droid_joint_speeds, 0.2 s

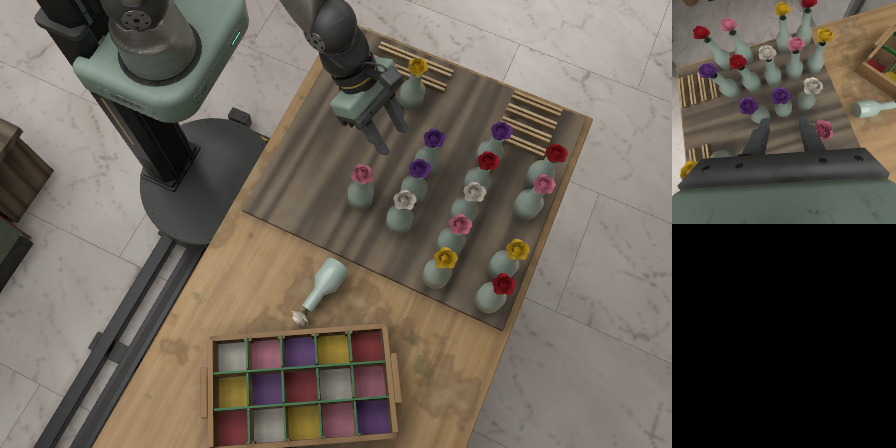R joints -34 11 -40 125 4 12 7, 547 -48 1035, 56 -14 -82, -24 -97 0, 42. Torso joints 519. Base. Camera 665 -517 1946, -14 30 -94, 91 42 0

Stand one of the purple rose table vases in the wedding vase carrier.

[-1.16, 0.25, -0.77, 0.11, -1.29, -0.23, 2.01, 0.62, 0.006, 0.000, 0.000, 0.00]
